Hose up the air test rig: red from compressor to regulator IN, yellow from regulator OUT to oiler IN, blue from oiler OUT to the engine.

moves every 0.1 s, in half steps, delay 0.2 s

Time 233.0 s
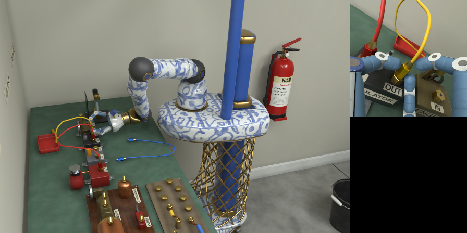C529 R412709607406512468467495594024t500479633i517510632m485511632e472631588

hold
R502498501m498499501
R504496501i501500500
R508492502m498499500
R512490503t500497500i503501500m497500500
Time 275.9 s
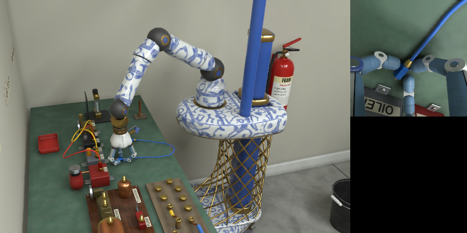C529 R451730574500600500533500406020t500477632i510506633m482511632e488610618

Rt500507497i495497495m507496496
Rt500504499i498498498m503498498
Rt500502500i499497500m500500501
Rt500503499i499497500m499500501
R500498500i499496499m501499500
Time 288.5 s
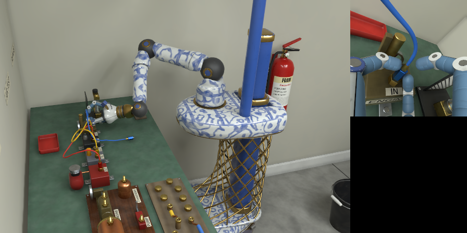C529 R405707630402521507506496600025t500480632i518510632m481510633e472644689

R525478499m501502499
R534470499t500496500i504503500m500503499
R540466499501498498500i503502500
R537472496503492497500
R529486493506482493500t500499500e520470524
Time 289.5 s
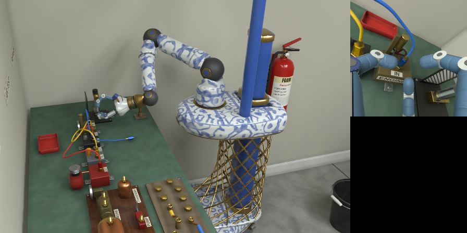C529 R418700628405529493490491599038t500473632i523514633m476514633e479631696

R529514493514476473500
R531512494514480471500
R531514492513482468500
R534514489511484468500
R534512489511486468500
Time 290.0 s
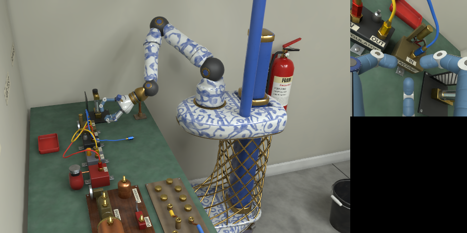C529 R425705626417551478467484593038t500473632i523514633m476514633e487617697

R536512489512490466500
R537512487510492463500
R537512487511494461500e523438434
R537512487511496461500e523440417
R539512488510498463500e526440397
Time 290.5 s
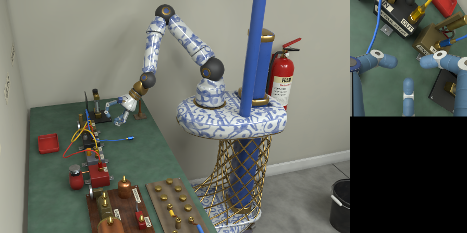C529 R435709623438575477452488587038t500473632i523514633m476514633e493601687

R535510487510500465500e531446382
R525504490508502471500e522466406
R518504488507502475500e504490455
R521508491509502475500
R525512490512502470500
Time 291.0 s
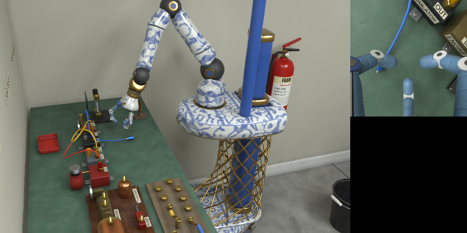C529 R444712620463591482448496586038t500473632i523514633m476514633e500587664

R527510491513502466500
R527510493515502467500
R522512494515504469500
R516512496513504477500
R511512499511502484500
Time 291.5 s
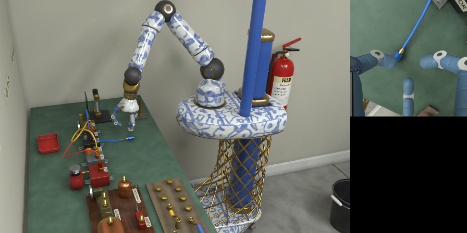C529 R451714618487599493450500586038t500473632i523514633m476514633e492594668

R506508500
hold
R500500500500500500500
hold
R500502500m501499500
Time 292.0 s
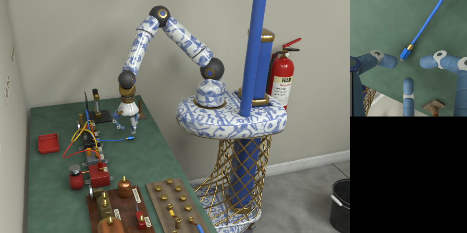C529 R454717617500600500451500587038t500473632i523514633m476514633e487599667

R498510499
R496520499t500502500i499499500m502499500
R494534498500502500500t500503499i497498498m503499498
R495546496t500501500i499499500m501500500
R497544497t500502499i496498498m504498498
R500534500500500500500t500500501i500500501m499500501
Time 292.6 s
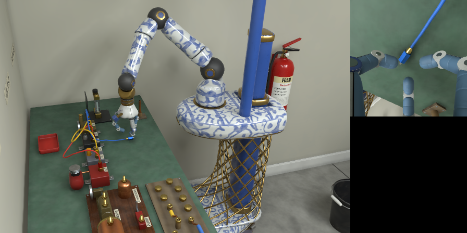C529 R453721617500600500451500587035t500475632i522513632m478513632e485602666

R500524500m499500501
R500516500
hold
hold
hold
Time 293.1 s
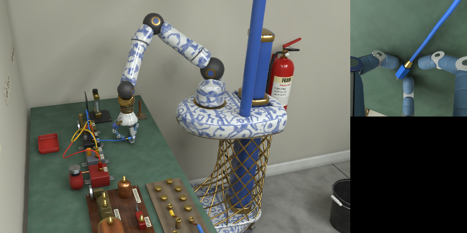C529 R453729616500600500452500588033t500475633i521512633m479512632e480607664

R500500500t500501500i499499500m501500500
Rt500503498i496498498m504498498
R501500498t500501500i499500500m501500500
Rt500502499i497498499m503498499
Rt500500501i500500501m500500501
Rt500504501i497498501m503498501
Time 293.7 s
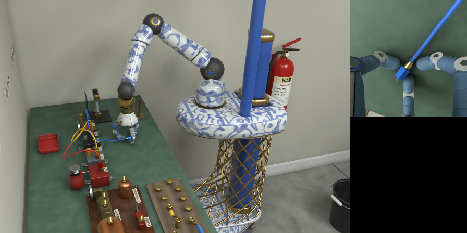C529 R453729616500600500452500588029t500477632i519511632m481511632e480607664

Ri497498501m503498501
Rt500505500i496497500m504497500
Rt500505500i495497500m505497500
Ri495497500m505497500
Rt500500499i499500499m501499499
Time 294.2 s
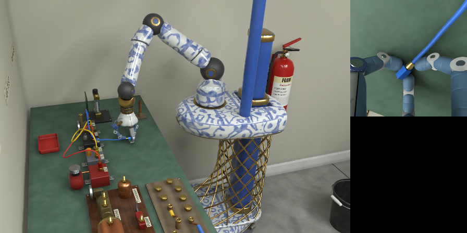C529 R453729616500600500452500588020t500482633i515509633m484509633e480607664

Rt500501497i497498497m503498497
Rt500504496i495497495m505496495
Rt500505497i495496496m506495496
hold
Rt500505498
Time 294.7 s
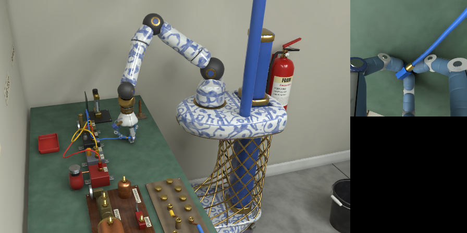C529 R453729616500600500452500588014t500483632i511507631m488508631e480607664

Rt500504499i499498500m501497499
hold
Rt500504498
Ri499497499
Rt500502499i499498499m501498499
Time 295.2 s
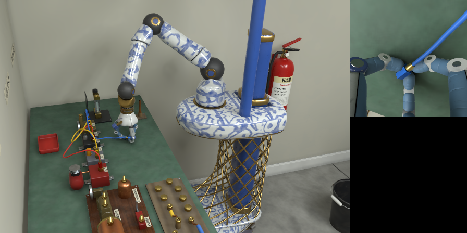C529 R453729616500600500452500588014t500483632i511507632m488508631e480607664

Rt500501500i499500500m500499500
Rt500499500i501501500m499500500
Rt500498500i502501500m498501500
Rt500498500i503501500m498501500
Rt500497500i503501500m497501500
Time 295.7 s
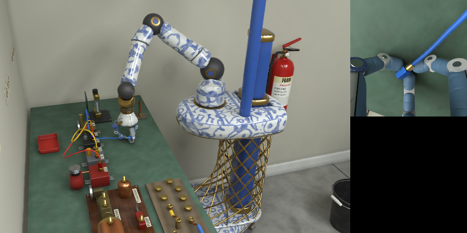C529 R453729616500600500452500588015t500482633i512508632m488508631e480607664

Rt500494499i507504500m493503500
Rt500495500m494503501
Rt500498500i505502501m495502501
Ri503501501
hold
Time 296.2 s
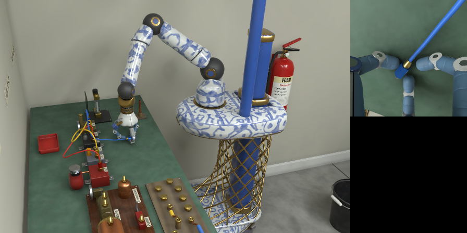C529 R453729616500600500452500588029t500476632i519511632m481511632e480607664

hold
R498500499
R496498499
R496498499
R498498499
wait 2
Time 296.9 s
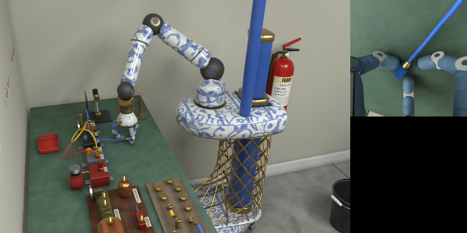C529 R452729616500600500452500588031t500476632i521512633m480512632e480607664

hold
R501500498
R503500497t500502500i498499500m502499500
Rt500503499i497498499m502499499
Rt500502500i498499500m501499500
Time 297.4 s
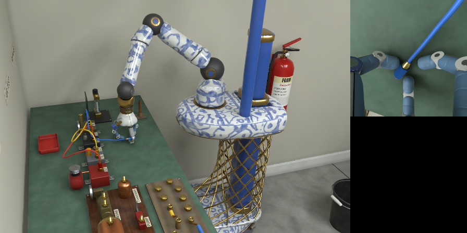C529 R452729616500600500452500588031t500476632i521512633m480512632e480607664

Rt500502499i498499499m502499499
Rt500501501i499499501m501499501
Rt500504501i496498501m503498501
Rm503498501
Rt500504500i495497500m504498500
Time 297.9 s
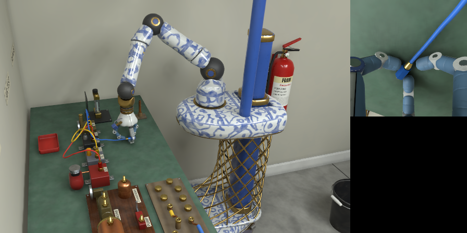C529 R453729616500600500452500588025t500479632i518510632m482510632e480607663

Rt500499500i495497500m500501500
Rt500500499i499499499m501499499
Rt500503498i498498497m503497498
Rt500506497i496497496m506495496
Rt500506497i494496496m507495496
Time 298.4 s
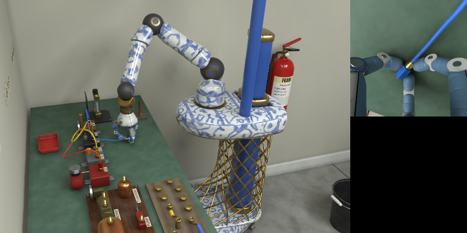C529 R453729616500600500452500588019t500481633i513508633m484510633e480607663

hold
Rt500506497
Ri497496498m502496499
hold
hold
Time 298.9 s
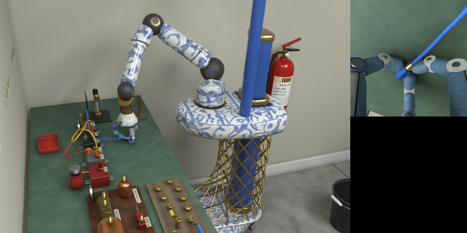C529 R453729616500600500452500588013t500483632i510507631m489508631e480607663

R500496500
R500492500
R500486500i498495498m501495498
R500482500
R500480500
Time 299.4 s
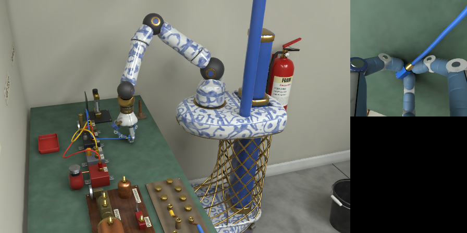C529 R453728616500600500452500588013t500483632i510507631m489508631e480606664

R500480500
R500482500
R500486500
R500492500
hold
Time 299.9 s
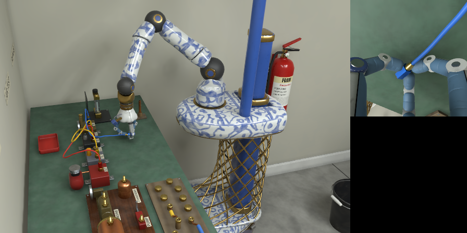C529 R453724616500600500452500588013t500483632i510507632m489507631e483604665

hold
R499492498503498505500i499494497m500495498
R498482493507496510500
R494472484512494518500
R488468476516492523500
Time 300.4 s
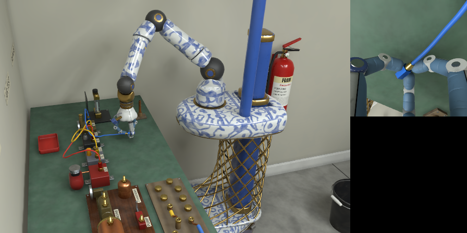C529 R452722616499600501451499587013t500483632i511507632m489507631e483603665

R485466473517492530500
R487466472518492534500
R492466477516492533500
R493466479514492533500
R495466486513492535500
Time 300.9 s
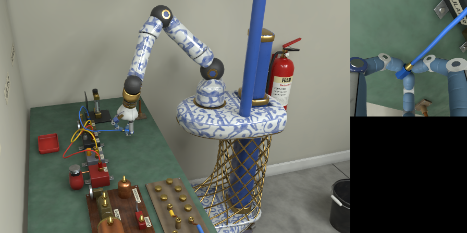C529 R449714610477596513449476582013t500483632i511507631m489507631e491595651

R499466489511492536500
R501466490506492537500
R500466492504490537500
R498468491502490538500
R497470489498490537500
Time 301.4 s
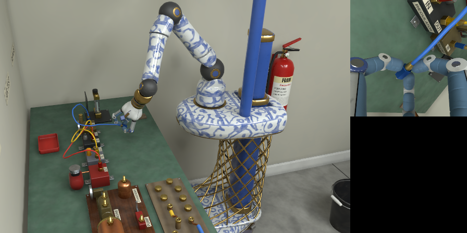C529 R447706607450585519453455576013t500483632i511507631m488507631e500588639

R493472488492492535500
R492474485487492534500
R486478482481490532500t500506495i499495498m500495499
R482482476477490529500
R476490473474490526500
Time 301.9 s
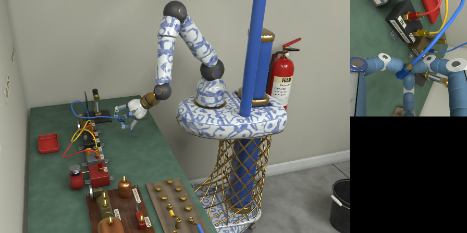C529 R445697603423562511465443575013t500483632i511507631m488507631e504587635

R472496467473490524500
R468500464469490521500
R465504461468490518500
R464510459467488514500
R460516456468486512500
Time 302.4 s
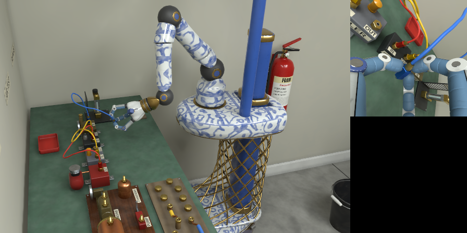C529 R439694595410544491470455584013t500483631i511507631m488507631e497592633

R460520458466484511500
R458524457466484509500
R459528462469482506500
R462532467472482505500
R467530476481486503500
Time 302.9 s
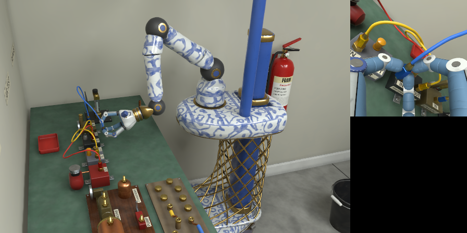C529 R428698583409528470463477590013t500483631i511507631m488507631e484605634

R475522485489492503500
R488512492
hold
R500502500
hold
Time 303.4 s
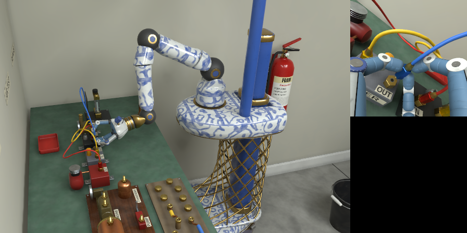C529 R421703577412520457455490589013t500483631i511507631m488507631e477616635

hold
R498502499501500498500
R497504497503500497500
R497508497
R500510500
R500510500
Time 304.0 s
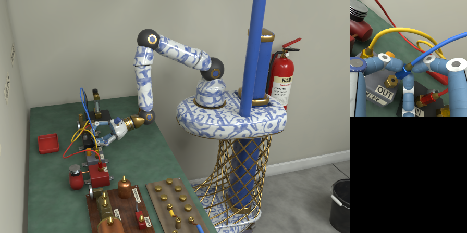C529 R421704576412522457455489588013t500483631i511507631m488507631e477616635

R500508500
R500508500
R502508501
R502508501
R500508500t500506498
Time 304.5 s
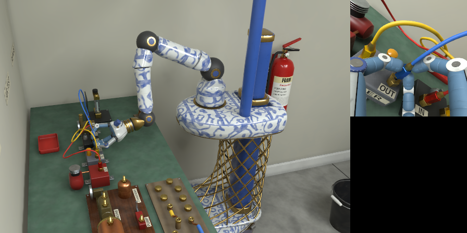C529 R421707576412522458455489588013t500483631i511507631m488507631e476619635

hold
hold
hold
hold
R499504502t500513492i491490491m507491492
R501506502t500520486i482485481m516486483
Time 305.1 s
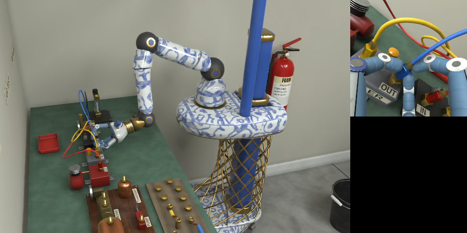C529 R421708576412522457455489588013t500483632i511507632m489507631e475620634

R501508502t500523482i477483475m521483477
R500512500t500523482i479484477
R500514500i481484479m515483481
R500516500t500522484i481484480m514483483
R499518502t500521484m513483483
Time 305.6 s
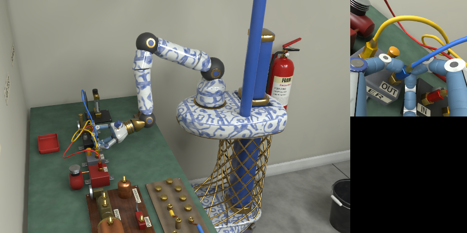C529 R421708576412521457455489588007t500484630i509505629m495507628e475620634

R499520502
R499522502t500521485i477487477m517486479
R499524502
hold
hold
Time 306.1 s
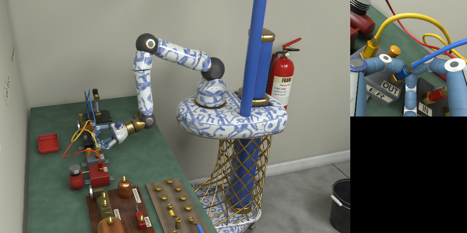C529 R421709576412521457455489588007t500485630i509506629m496507628e474621634

hold
R496520501506500493500
R494518500508500488500
R492516500508500486500
R492514500508500486500
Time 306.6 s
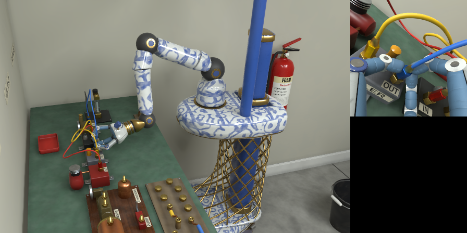C529 R421709576413524458454489588007t500485630i510506628m496507627e475621634

hold
R498508501503500497500
hold
Ri477487479m516486481
hold
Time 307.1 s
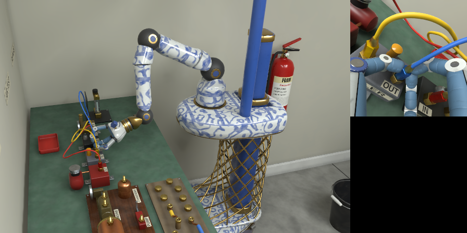C529 R420710576415533459453489588007t500485630i509505628m496507627e477616635

hold
hold
hold
hold
R498512501
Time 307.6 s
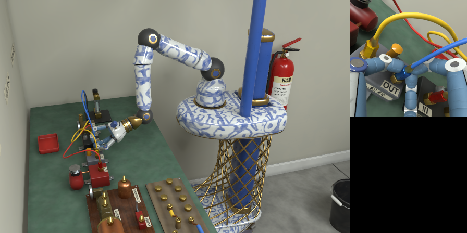C529 R420710576415533459453489588007t500485630i509506628m496507627e477616635

R496514501
hold
R498514501
hold
hold
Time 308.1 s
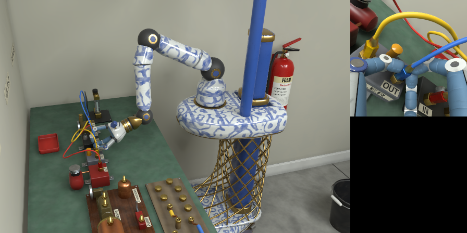C529 R420710576415533459453490588007t500485630i509506628m496507627e477616635

R498508501
R498504499
R498500499
R498498499
R498498499
hold
